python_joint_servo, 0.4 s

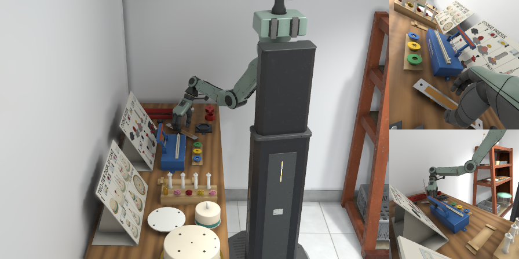R joints -30 30 61 37 -95 -95, 494 390 50, 0 0 -100, -60 80 0, 49, tips 19 23 148, 30 91 149, 8 91 149, -13 48 79. Torso joints 730. Base. Camera -1984 664 1388, 87 -12 -48, -14 -99 0
arm.servo_j([-0.519, 0.529, 1.064, 0.653, -1.660, -1.662])
arm.gripper.move(0.049)
arm.move_thumb(0.019, 0.023, 0.148)
arm.move_index(0.030, 0.091, 0.149)
arm.move_middle(0.008, 0.091, 0.149)
arm.move_ring(-0.013, 0.048, 0.079)
torso.move(0.730)
base.move(0.000, 0.000, 0.000)

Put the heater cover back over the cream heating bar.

arm.servo_j([-0.522, 0.580, 0.912, 0.651, -1.576, -1.722])
arm.gripper.move(0.040)
arm.move_thumb(0.019, 0.028, 0.149)
arm.move_index(0.030, 0.085, 0.150)
arm.move_middle(0.008, 0.085, 0.150)
arm.move_ring(-0.013, 0.048, 0.080)
